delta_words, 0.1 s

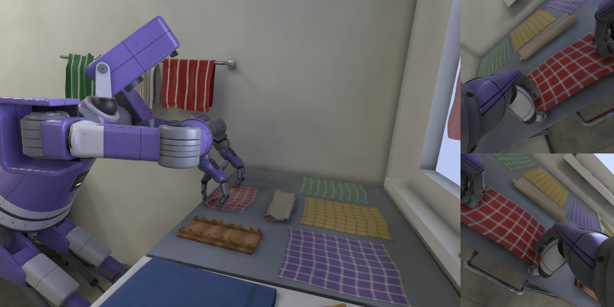R -37 358 932, -15 99 4, 95 15 -26, 36, tips 15 21 124, 21 72 126, 4 72 125, -12 72 122. L 16 358 1110, -15 99 4, -95 -15 27, 35, tips 15 -22 124, 21 -72 125, 4 -72 125, -12 -73 121. Base. Camera 1157, 1 21 98, 100 -6 0

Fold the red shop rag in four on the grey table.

R left 6 down 1 away 1 tipaway 0t500500500i500500500m500500500r500500500 L left 10 down 2 away 3 tipaway 0 open 1t500500500m500500500r500500500 B500500500
